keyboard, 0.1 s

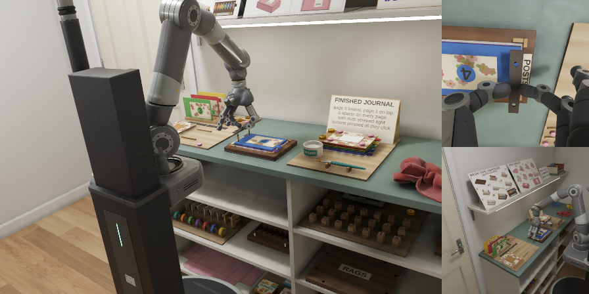R 34 536 1531, -1 100 0, -79 -1 62, 12, tips 0 -20 158, 30 100 174, 0 16 160, -30 100 174. Base. Camera 1435, -4 37 93, 99 11 0

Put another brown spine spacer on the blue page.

> x12
